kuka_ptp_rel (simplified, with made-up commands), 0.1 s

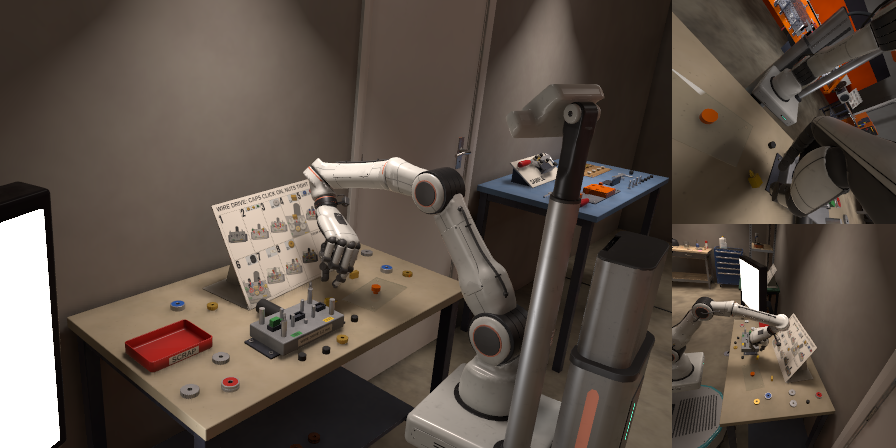R joints 10 32 72 -44 149 116, 560 -20 87, 6 31 -95, -98 20 0, 9, tips 22 45 176, 22 88 178, 9 62 105, -14 57 94, -30 55 84. Torso joints 355. Base. Camera -326 1218 794, 55 -77 -34, -80 -60 6

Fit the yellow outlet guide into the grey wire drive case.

PTP_REL {A1 1.69, A2 -0.95, A3 2.80, A4 7.27, A5 -6.26, A6 6.98}
GRIP(9.6)
